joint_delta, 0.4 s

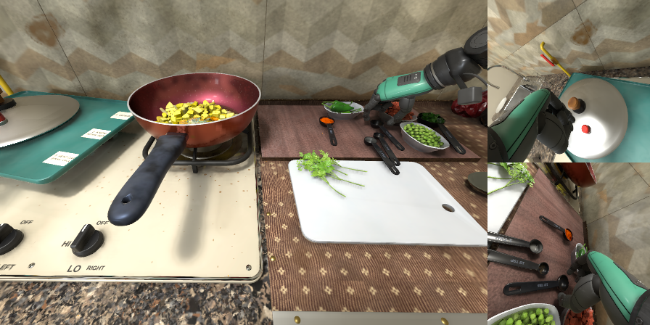R joints 115 52 -94 56 119 -62 -72, 714 -367 34, 30 -15 -94, 44 90 0, 25, tips 15 19 124, 15 75 126, 6 43 74, -10 41 65, -22 39 59. L joints 108 55 -48 66 42 -103 36, 617 517 196, -2 0 -100, -71 -70 2, 0, tips 21 -44 81, 18 -48 124, 6 -44 74, -10 -40 66, -22 -38 60. Torso joints 129. Base. Head 0 24. Camera 218 0 303, 76 0 -65, 0 -100 0

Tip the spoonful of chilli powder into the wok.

R548482513501468461563501t500500500i500499500m500500500r500500500l501500500 Lt500499500i499500499m500500500r500500500l500500500 B500500500
